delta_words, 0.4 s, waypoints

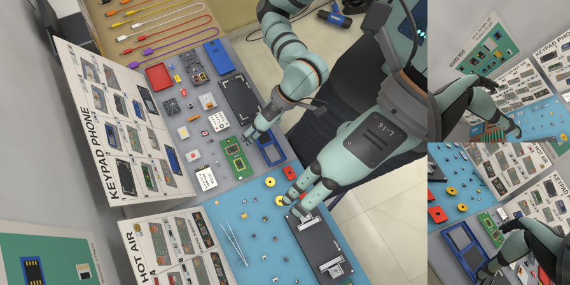R 120 718 292, 1 100 7, -81 5 -58, 81, tips 13 -10 103, 18 89 104, 3 90 105. L 119 335 84, 0 100 0, 71 0 70, 81, tips 13 10 103, 18 -89 104, 3 -90 105. Base. Camera 799, -1 94 34, 100 1 0

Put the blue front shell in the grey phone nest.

R right 22 up 13 near 11 tipnear 4 cw 11 tipleft 1t500500500i500500500m500500500 L right 0
